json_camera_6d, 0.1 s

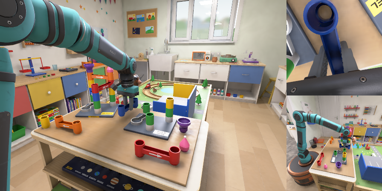R -79 64 833, 2 94 33, -85 -16 50, 24. Camera 1151, -2 -94 -33
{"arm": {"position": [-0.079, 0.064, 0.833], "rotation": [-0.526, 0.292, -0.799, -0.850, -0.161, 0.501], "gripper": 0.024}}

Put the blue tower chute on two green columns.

{"arm": {"position": [-0.077, 0.033, 0.820], "rotation": [-0.801, 0.212, -0.560, -0.598, -0.255, 0.760], "gripper": 0.000}}
